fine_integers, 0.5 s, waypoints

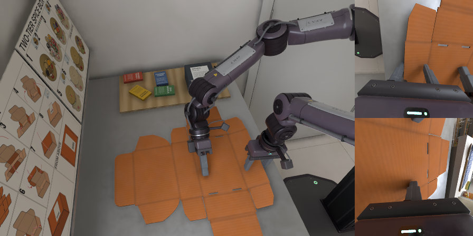R 624 -45 875, 0 67 -75, 0 75 67, 0. L 454 -30 884, 17 0 -99, 99 0 17, 51. Base. Camera 748 373 1653, -7 -65 -75, -99 16 -5
62416,-4513,87538,-39,29307,11174,0,45440,-2992,88441,21370,21317,1783,5123,0,0,0

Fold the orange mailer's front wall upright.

62296,-4510,86193,-89,29458,10933,500,47447,-2915,91276,21126,21185,2186,5049,0,-20,-1
